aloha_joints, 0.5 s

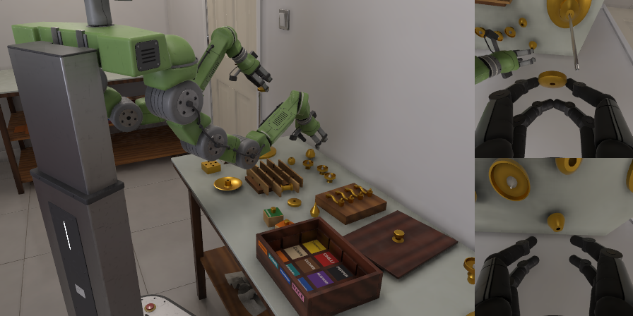R joints 6 33 15 66 33 -91 -56, 771 -243 871, 62 4 -78, 15 97 18, 52, tips 18 -34 147, 18 34 146, -18 34 147, -18 -34 147. L joints -22 38 38 65 45 -123 -49, 693 -59 1092, 60 -29 -74, 43 90 0, 39, tips 18 25 147, 18 -30 147, -18 -6 141, -18 6 141. Torso joints 616. Base. Camera -603 -954 1495, 71 57 -42, 62 -79 -2
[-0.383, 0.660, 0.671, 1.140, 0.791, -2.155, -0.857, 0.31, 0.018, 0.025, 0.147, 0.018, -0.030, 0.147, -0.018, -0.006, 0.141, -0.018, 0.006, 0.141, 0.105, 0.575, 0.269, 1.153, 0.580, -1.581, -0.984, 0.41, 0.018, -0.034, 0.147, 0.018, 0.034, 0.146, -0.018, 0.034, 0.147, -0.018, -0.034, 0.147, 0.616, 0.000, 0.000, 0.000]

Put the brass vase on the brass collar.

[-0.330, 0.699, 0.640, 1.106, 0.752, -2.103, -0.887, 0.19, 0.018, 0.005, 0.140, 0.018, -0.001, 0.137, -0.018, 0.002, 0.138, -0.018, -0.002, 0.138, 0.056, 0.635, 0.175, 1.076, 0.407, -1.348, -1.223, 0.41, 0.018, -0.034, 0.147, 0.018, 0.033, 0.147, -0.018, 0.033, 0.146, -0.018, -0.034, 0.147, 0.616, 0.000, 0.000, 0.000]
